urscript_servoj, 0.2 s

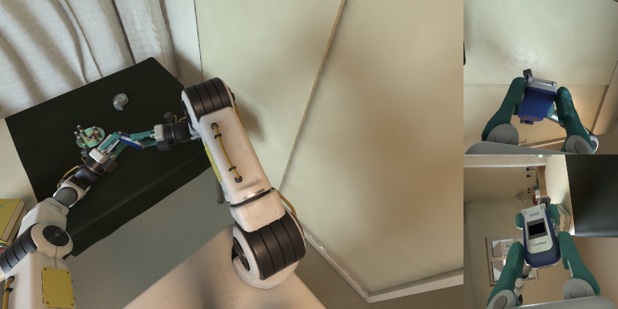R joints 13 59 -4 92 -78 -77 -74, 575 -129 239, 51 85 -15, 11 -24 -97, 42. L joints 0 94 21 39 -86 -78 -53, 621 -82 234, 21 -94 26, -14 23 96, 38. Torso joints 710. Camera 1 -47 862, 45 -37 -81, -63 -78 0
servoj([0.2183, 1.0355, -0.0625, 1.6104, -1.3633, -1.3502, -1.2894]) # right
rq_move(105) # right
servoj([-0.0085, 1.6479, 0.3643, 0.6848, -1.5064, -1.3643, -0.9229]) # left
rq_move(120) # left
set_torso([0.710])

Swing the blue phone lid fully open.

servoj([0.2177, 1.0353, -0.0619, 1.6117, -1.3630, -1.3504, -1.2903]) # right
rq_move(52) # right
servoj([-0.0089, 1.6468, 0.3645, 0.6867, -1.5056, -1.3616, -0.9251]) # left
rq_move(155) # left
